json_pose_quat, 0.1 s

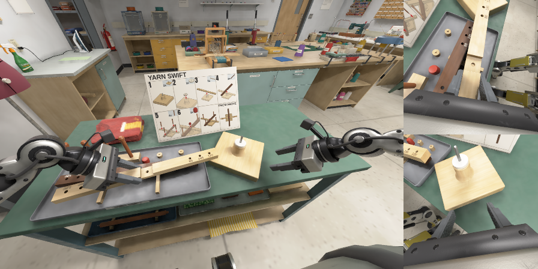R 345 -341 76, 46 43 -78, 68 -73 0, 72. L 385 132 84, 7 -62 -78, -99 -11 0, 36. Base. Head -13 43. Camera 121 -18 462, 72 -16 -68, -22 -98 0
{"right": {"position": [0.345, -0.341, 0.076], "rotation": [0.123, -0.878, -0.343, -0.309], "gripper": 0.072}, "left": {"position": [0.385, 0.132, 0.084], "rotation": [0.218, 0.704, -0.630, 0.247], "gripper": 0.036}, "base": [0.000, 0.000, 0.000], "head": [-0.219, 0.745]}

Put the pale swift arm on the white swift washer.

{"left": {"position": [0.390, 0.079, 0.097], "rotation": [0.207, 0.740, -0.584, 0.262], "gripper": 0.026}, "head": [-0.218, 0.744]}
